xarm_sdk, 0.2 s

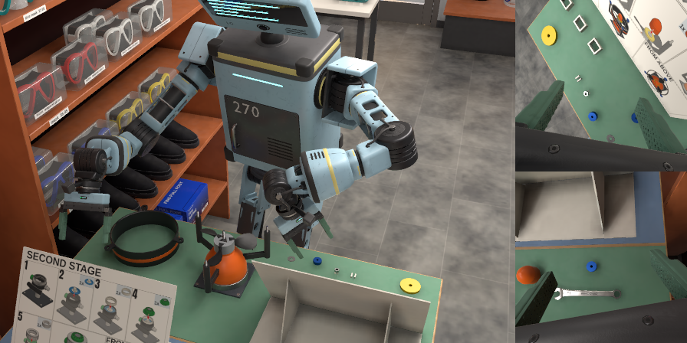R 671 -217 195, 55 23 -81, 38 -93 0, 110. L 397 340 206, -24 41 -88, 71 -55 -45, 84. Base. Camera 1529 845 1259, -71 -43 -56, -51 86 -1
right.set_servo_cartesian([670.8, -216.7, 194.8, -179.8, -36.3, 22.1])
right.set_gripper_position(850)
left.set_servo_cartesian([396.8, 340.3, 206.1, -153.1, -9.0, 47.5])
left.set_gripper_position(649)
base.move(0.0, 0.0, 0.0)

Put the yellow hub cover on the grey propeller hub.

right.set_servo_cartesian([671.0, -216.7, 195.1, -179.8, -36.3, 22.0])
left.set_servo_cartesian([365.6, 385.7, 195.6, -154.0, -14.5, 54.4])
base.move(-0.2, 0.2, 0.0)
